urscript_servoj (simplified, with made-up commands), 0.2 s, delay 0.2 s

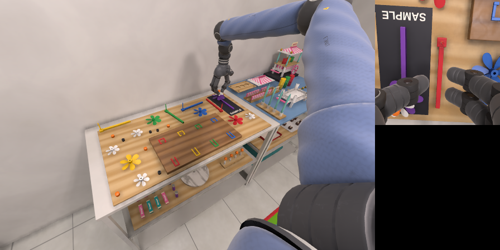R joints 119 48 -140 68 -72 27 14, 850 -666 148, -2 -1 -100, -4 100 -1, 22, tips 0 -23 177, 15 22 178, -15 22 178. Torso joints 633. Base. Head -28 41. Camera 131 -47 660, 66 -35 -66, -47 -89 0
servoj([2.0769, 0.8424, -2.4415, 1.1946, -1.2613, 0.4711, 0.2404])
rq_move(218)
set_thumb([0.000, -0.023, 0.177])
set_index([0.015, 0.022, 0.178])
set_middle([-0.015, 0.022, 0.178])
set_torso([0.633])
set_base([0.000, 0.000, 0.0000])
set_head([-0.4841, 0.7181])

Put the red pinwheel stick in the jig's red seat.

servoj([1.9378, 0.8851, -2.3200, 1.1894, -1.2329, 0.3731, 0.2437])
set_torso([0.632])
set_base([0.000, 0.000, -0.0002])
